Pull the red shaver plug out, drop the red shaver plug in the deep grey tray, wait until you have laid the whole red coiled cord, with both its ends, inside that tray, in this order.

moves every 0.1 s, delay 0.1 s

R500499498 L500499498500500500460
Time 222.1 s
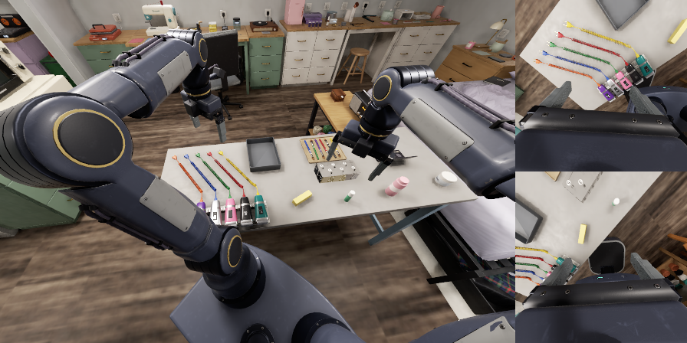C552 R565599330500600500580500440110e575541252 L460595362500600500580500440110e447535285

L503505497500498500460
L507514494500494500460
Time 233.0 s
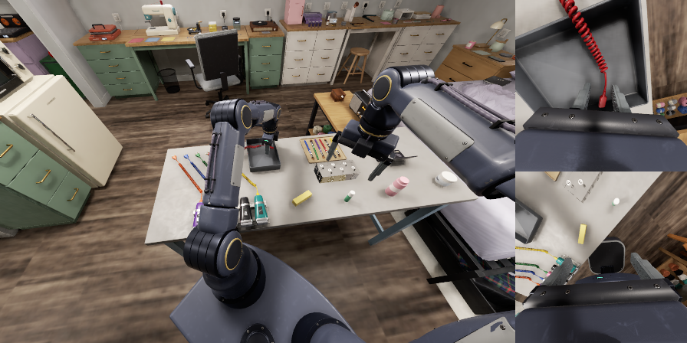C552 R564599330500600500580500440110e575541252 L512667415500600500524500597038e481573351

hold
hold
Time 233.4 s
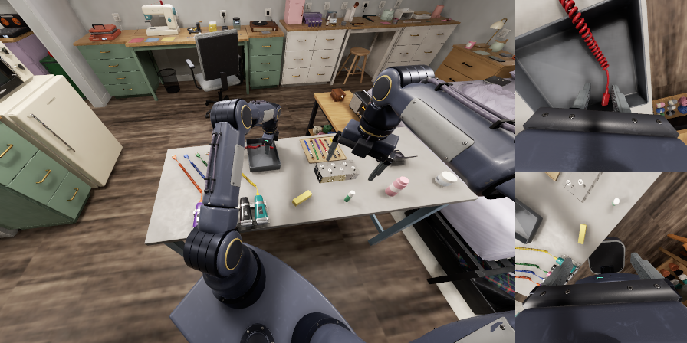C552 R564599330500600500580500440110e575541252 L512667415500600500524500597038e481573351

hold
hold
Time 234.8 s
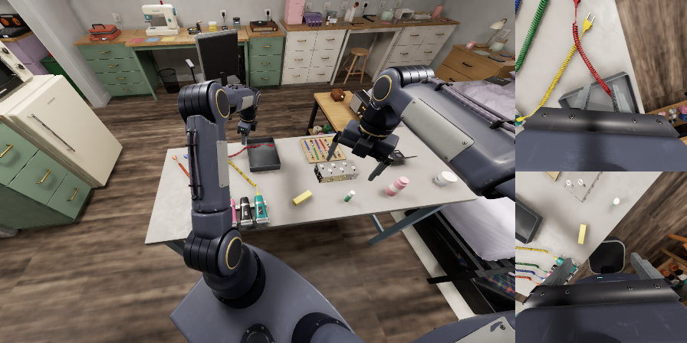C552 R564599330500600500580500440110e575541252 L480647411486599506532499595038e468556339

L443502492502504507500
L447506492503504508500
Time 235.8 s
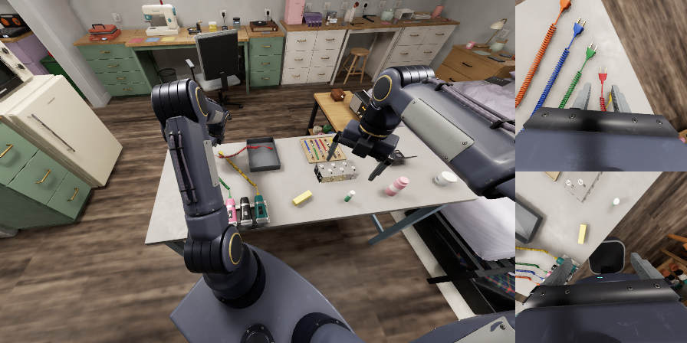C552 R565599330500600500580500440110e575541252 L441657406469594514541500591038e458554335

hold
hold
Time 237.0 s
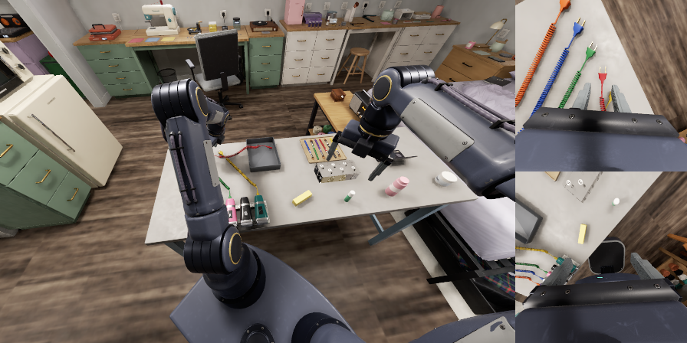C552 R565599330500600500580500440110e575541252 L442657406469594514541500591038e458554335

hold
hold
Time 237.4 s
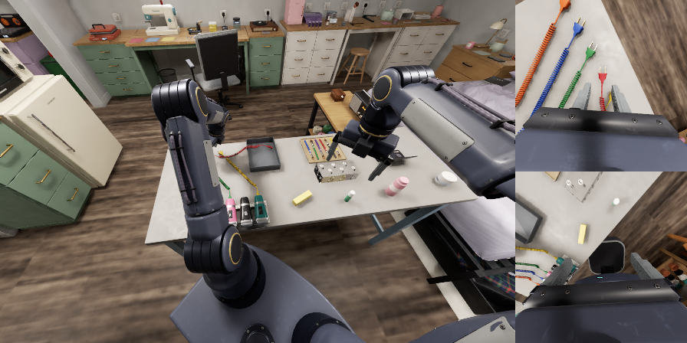C552 R565599330500600500580500440110e575541252 L442657406469594514541500591038e458554335

hold
hold
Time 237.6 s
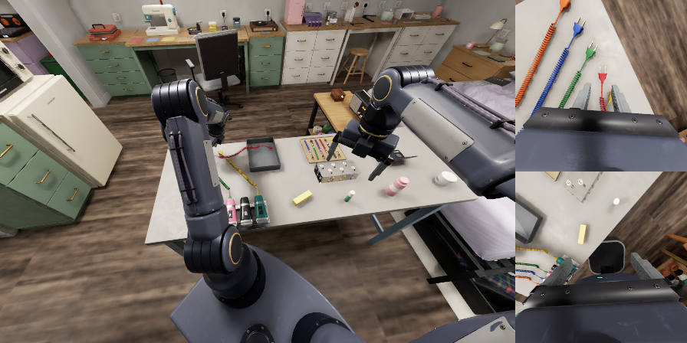C552 R565599330500600500580500440110e575541252 L442657406469594514541500591038e458554335

hold
hold
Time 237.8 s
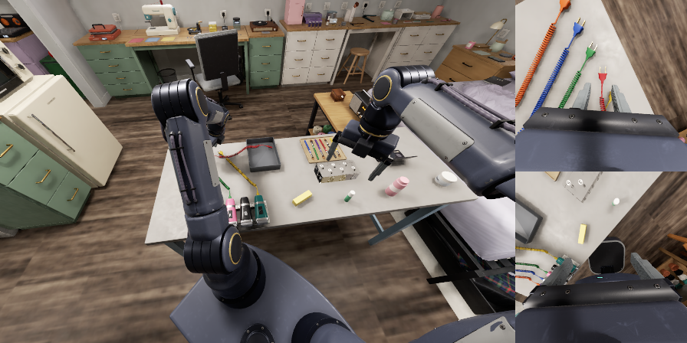C552 R565599330500600500580500440110e575541252 L442657406469594514541500591038e458554335

hold
hold
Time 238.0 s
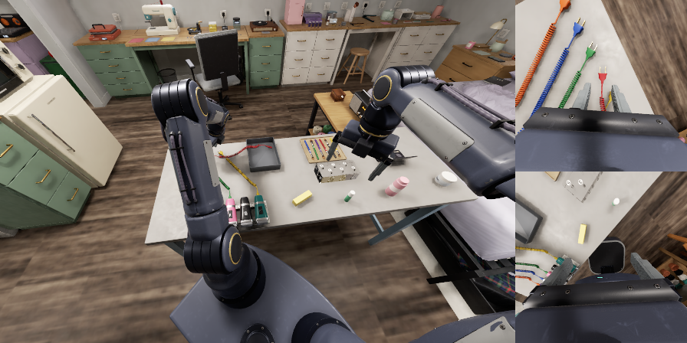C552 R565599330500600500580500440110e575541252 L442657406469594514541500591038e458554335

hold
hold
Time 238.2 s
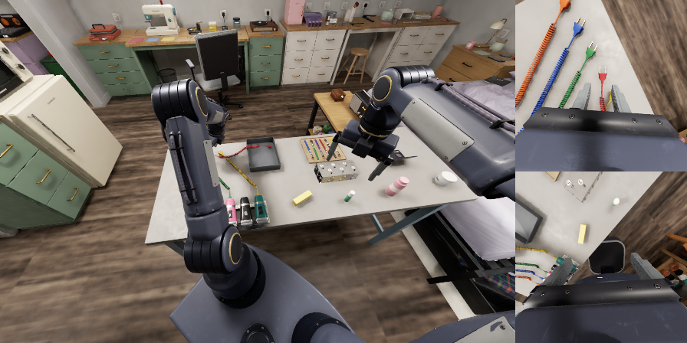C552 R565599330500600500580500440110e575541252 L442657406469594514541500591038e458554335

hold
hold
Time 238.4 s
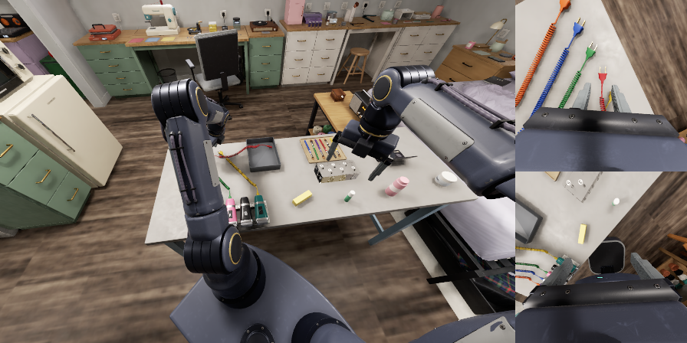C552 R565599330500600500580500440110e575541252 L442657406469594514541500591038e458554335

hold
hold
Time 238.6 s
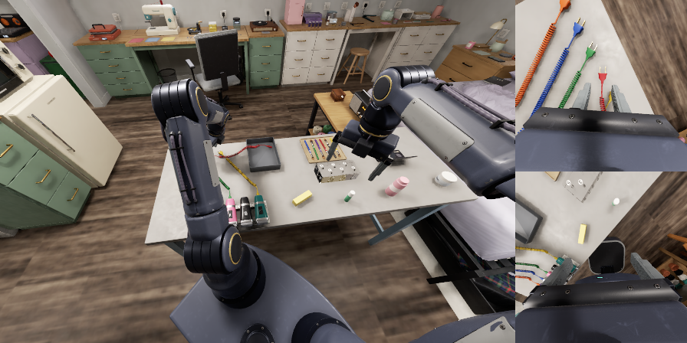C552 R565599330500600500580500440110e575541252 L442657406469594514541500591038e458554335

hold
hold
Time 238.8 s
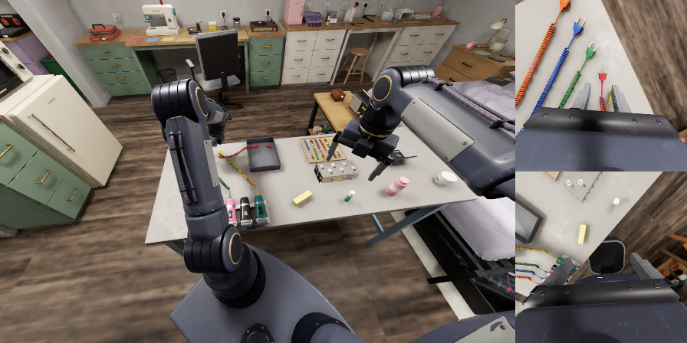C552 R565599330500600500580500440110e575541252 L442657406469594514541500591038e458554335

hold
hold
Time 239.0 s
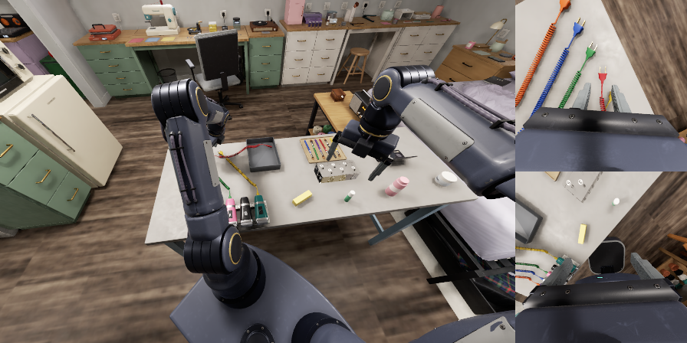C552 R565599330500600500580500440110e575541252 L442657406469594514541500591038e458554335

hold
hold
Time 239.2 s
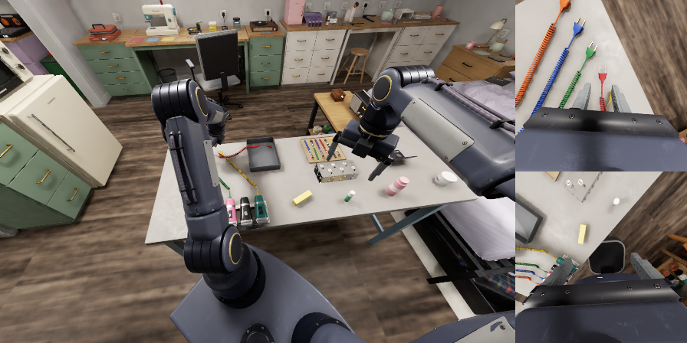C552 R565599330500600500580500440110e575541252 L442657406469594514541500591038e458554335

hold
L497506501500499500500
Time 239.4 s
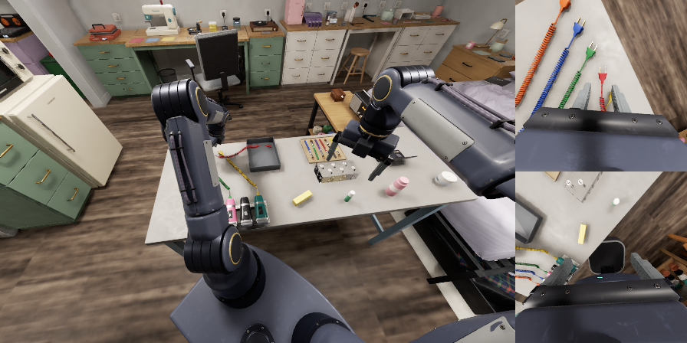C552 R565599330500600500580500440110e575541252 L442657406469594514541500591038e458554335

L494514503
L492519505500498500500
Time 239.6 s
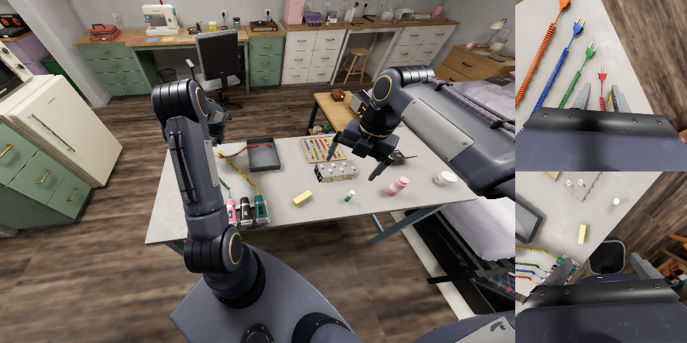C552 R565599330500600500580500440110e575541252 L441657406469594514540500592038e458554336

L492519504
L493516503
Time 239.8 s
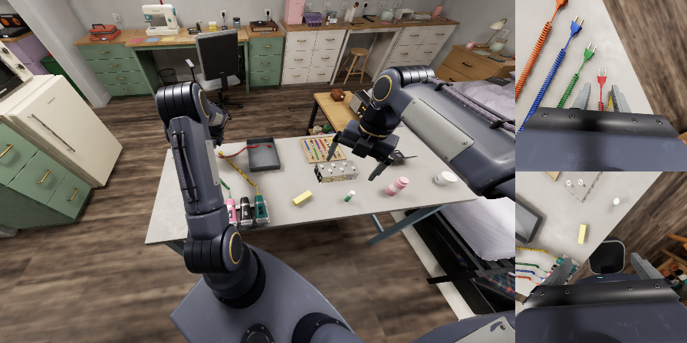C552 R565599330500600500580500440110e575541252 L440662407469594513539500592038e458557338

L495513502
L496511501
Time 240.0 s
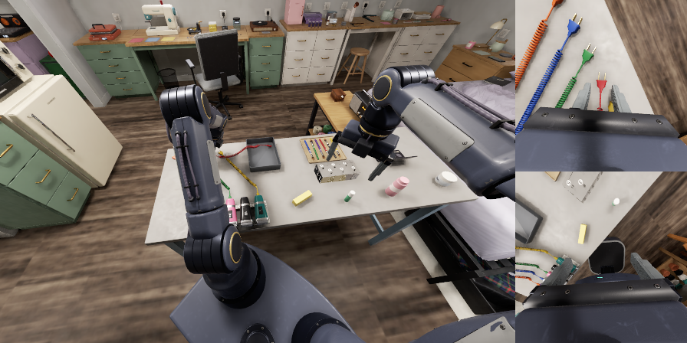C552 R565599330500600500580500440110e575541252 L438665408468594513539500592038e458559340

L496510500
hold
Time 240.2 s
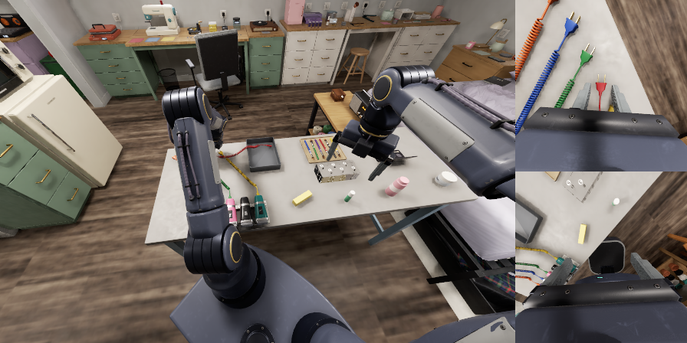C552 R565599330500600500580500440110e575541252 L437668409468594513539500592038e458561342

L500501499
hold
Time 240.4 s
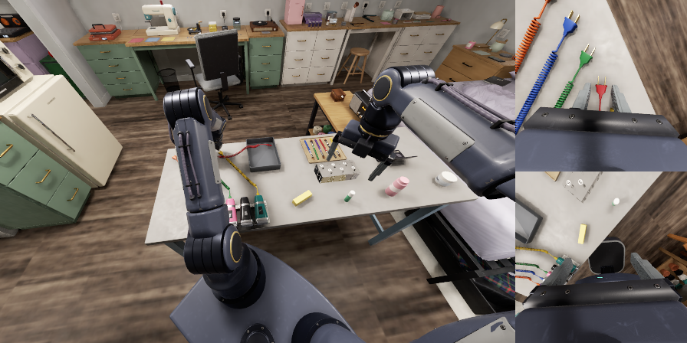C552 R565599330500600500580500440110e575541252 L437670409468594513539500592038e458562342

L500500499500500500497
hold
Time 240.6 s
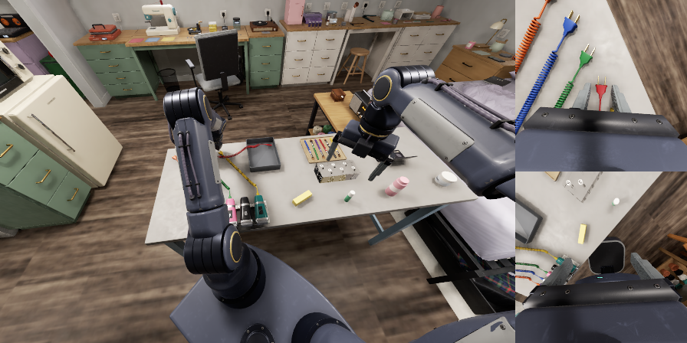C552 R565599330500600500580500440110e575541252 L437670409468594513539500592038e458562343

hold
hold
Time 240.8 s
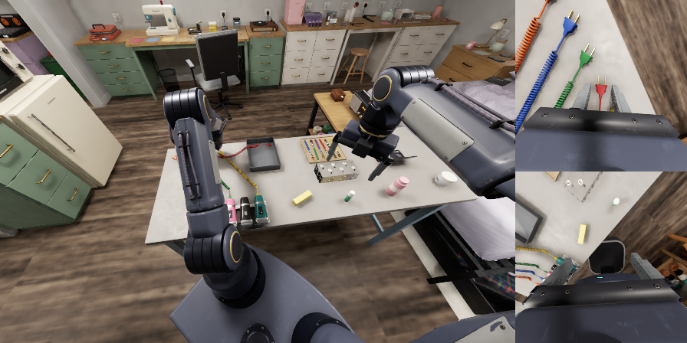C552 R565599330500600500580500440110e575541252 L436670409469594513539500592038e458562343

L500500499500500500497
hold
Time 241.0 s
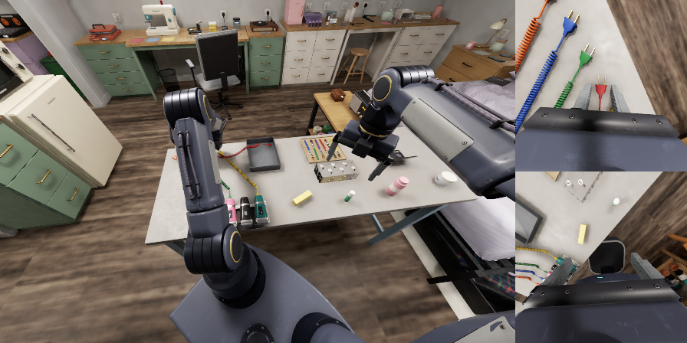C552 R565599330500600500580500440110e575541252 L436670409469594513539500592035e458562343

L500500499500500500497
hold
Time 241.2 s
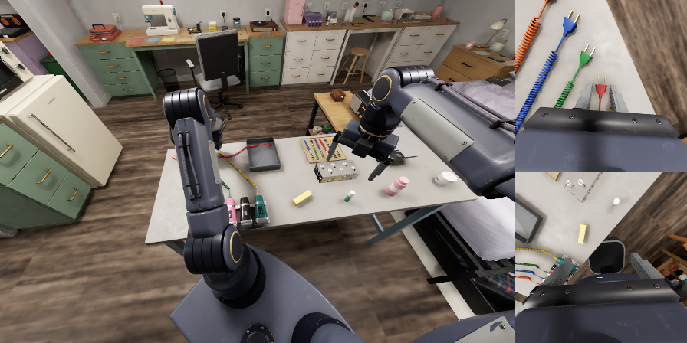C552 R565599330500600500580500440110e575541252 L437670409469594513539500592032e458562343

L500500499500500501497
hold
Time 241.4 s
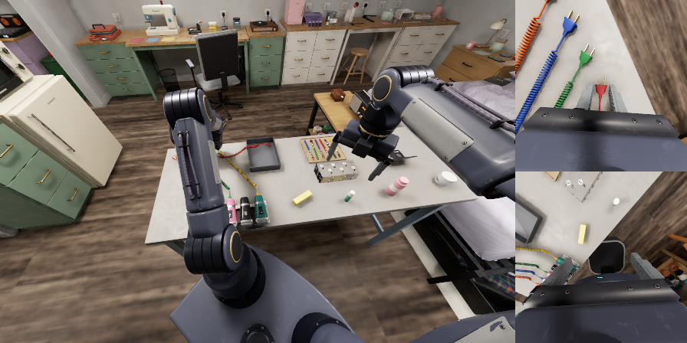C552 R565599330500600500580500440110e575541252 L437670409469594513539500592029e458562343

L500500498500500500497
hold
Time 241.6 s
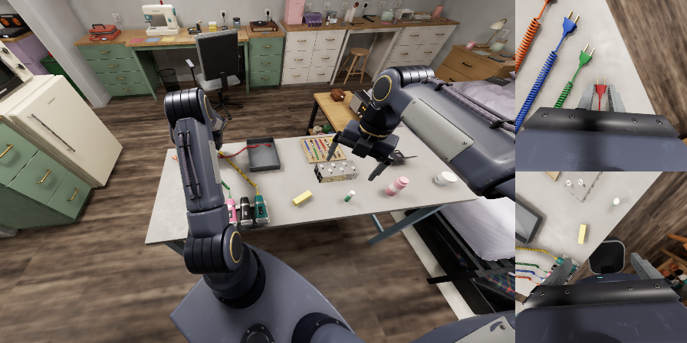C552 R565599330500600500580500440110e575541252 L437669409468594513539500592026e458562343

L500500498500500500497
hold
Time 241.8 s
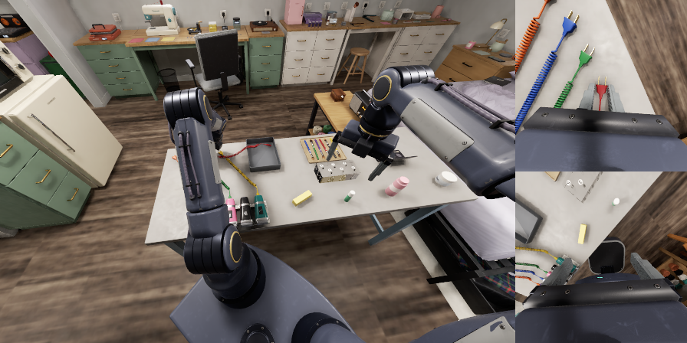C552 R564599330500600500580500440110e575541252 L437670409468594513539500592023e458562342

L500500499500500500497
hold
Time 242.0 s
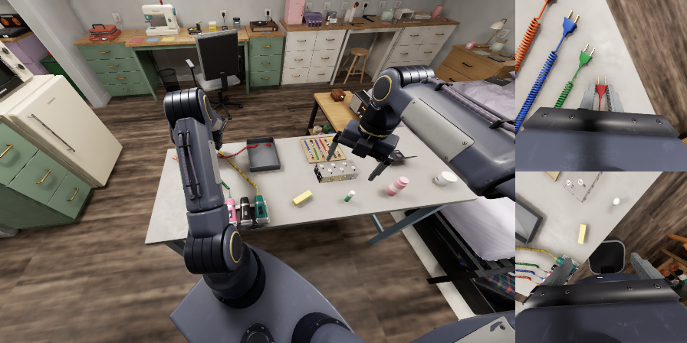C552 R565599330500600500580500440110e575541252 L437669409468594513539500592022e458562343

hold
L500500498500500500497
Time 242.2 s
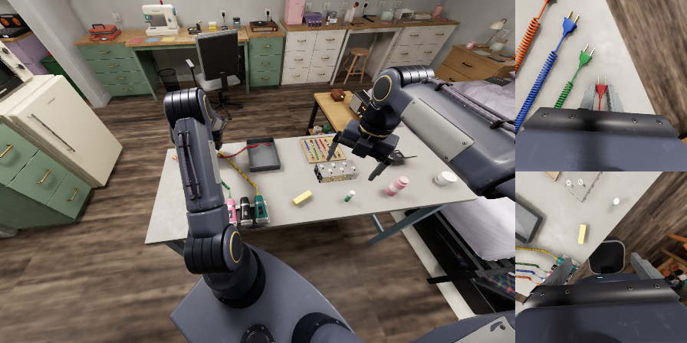C552 R565599330500600500580500440110e575541252 L437670409468594513539500592021e458562343

hold
hold
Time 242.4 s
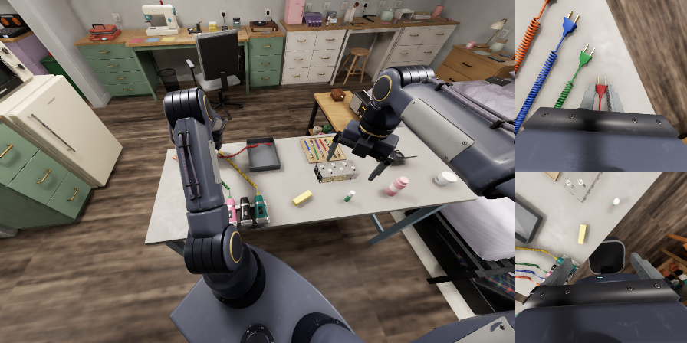C552 R565599330500600500580500440110e575541252 L437670409468594513539500592021e458562343

hold
hold
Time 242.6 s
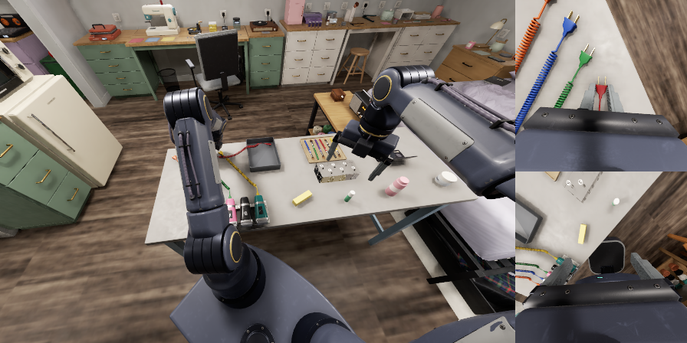C552 R565599330500600500580500440110e575541252 L437669409468594513539500592021e458562342

hold
hold
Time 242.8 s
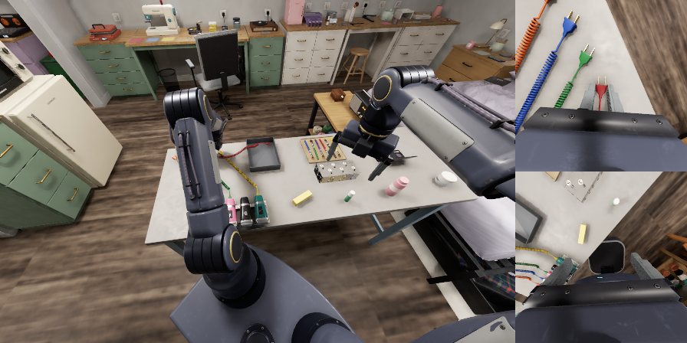C552 R565599330500600500580500440110e575541252 L437669409468594513539500592021e458562342

hold
hold
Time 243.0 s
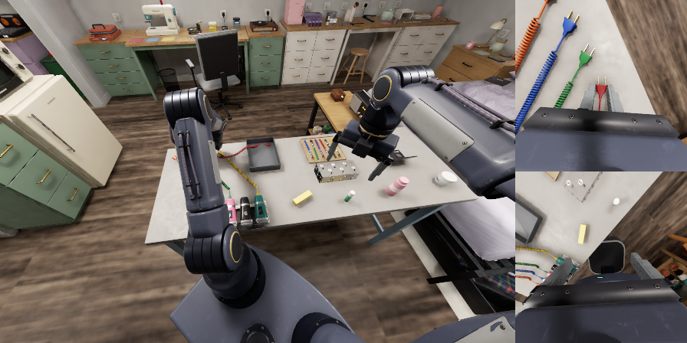C552 R565599330500600500580500440110e575541252 L437669409468594513539500592021e458562342

hold
L502489499
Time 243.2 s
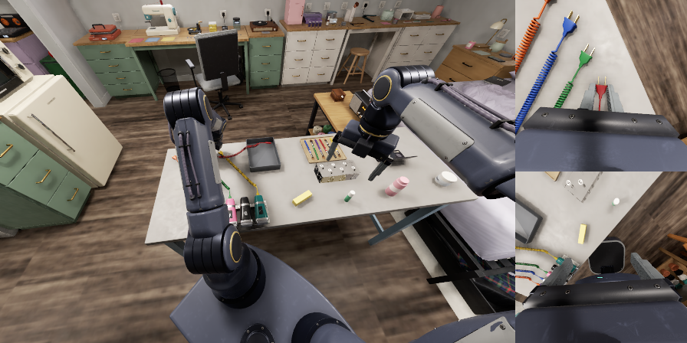C552 R565599330500600500580500440110e575541252 L437669409468594513539500592021e458562342

L505477499
L511462500501501500500
